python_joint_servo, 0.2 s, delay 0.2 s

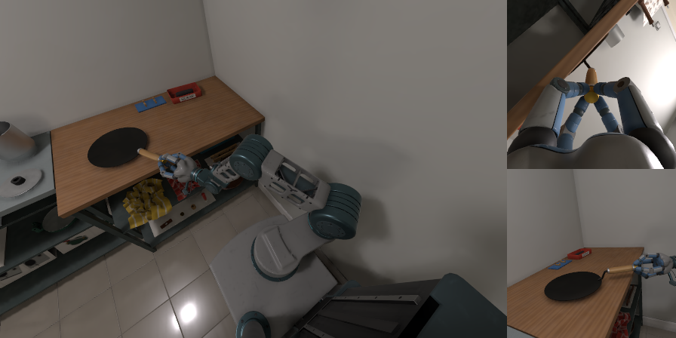R joints 97 -126 65 88 -7 -63 -8, 619 179 52, 85 53 0, -2 3 100, 17, tips 0 -18 157, 18 0 157, 0 18 157, -18 0 157. Torso joints 520. Base. Camera 1 123 663, 49 -32 -81, -55 -83 0
arm.servo_j([1.701, -2.200, 1.132, 1.539, -0.125, -1.098, -0.147])
arm.gripper.move(0.017)
arm.move_thumb(0.000, -0.018, 0.157)
arm.move_index(0.018, 0.000, 0.157)
arm.move_middle(0.000, 0.018, 0.157)
arm.move_ring(-0.018, 0.000, 0.157)
torso.move(0.520)
base.move(0.000, 0.000, 0.000)

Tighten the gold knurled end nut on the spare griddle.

arm.servo_j([1.692, -2.182, 1.125, 1.546, -0.158, -1.093, 0.639])
arm.gripper.move(0.002)
arm.move_thumb(0.000, 0.009, 0.140)
arm.move_index(-0.019, 0.000, 0.129)
arm.move_middle(0.000, -0.020, 0.129)
arm.move_ring(0.019, 0.000, 0.130)
torso.move(0.519)
